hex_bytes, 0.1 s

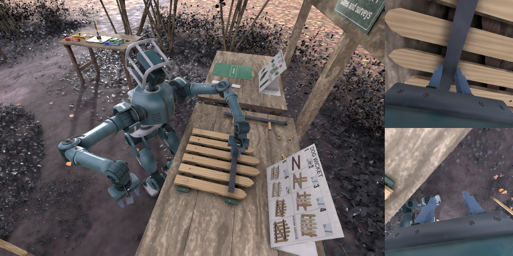R -255 781 383, -1 100 0, -70 0 -71, 64. L 272 855 703, 0 100 0, -97 0 24, 30. Base. Camera 922, 1 68 73, 100 -2 0

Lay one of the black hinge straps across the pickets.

8008008008008008006A38057F880C800800800FF6800800800
